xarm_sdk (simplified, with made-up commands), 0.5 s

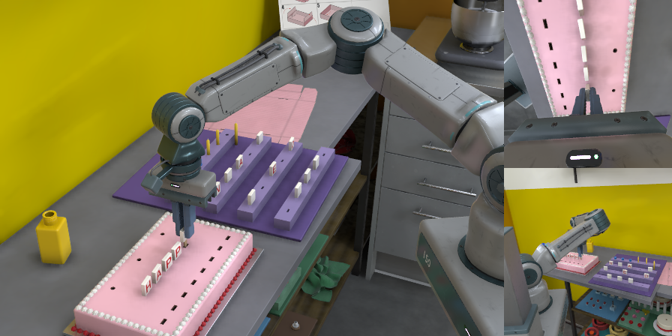R 591 -173 85, 0 -1 -100, 87 -50 0, 7. Base. Camera 599 847 804, -11 -86 -50, -99 13 0
arm.set_servo_cartesian([590.7, -172.7, 85.2, 179.8, 0.2, 59.9])
arm.set_gripper_position(52)
base.move(0.0, 0.0, 0.0)

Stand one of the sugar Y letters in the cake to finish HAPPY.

arm.set_servo_cartesian([590.6, -173.0, 63.1, 179.8, 0.2, 59.9])
arm.set_gripper_position(42)
